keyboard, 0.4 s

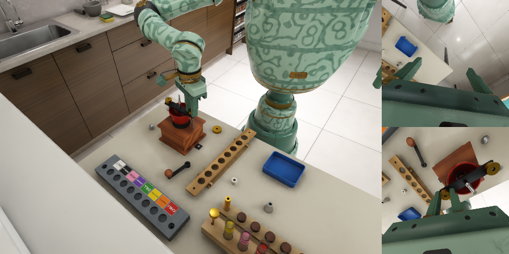R -16 489 584, 1 100 0, -51 1 86, 22. L 519 347 492, 1 100 0, 99 -1 -13, 110. Base. Camera 654, -3 70 72, 100 4 0

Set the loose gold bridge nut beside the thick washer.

R> k1 q48 x22
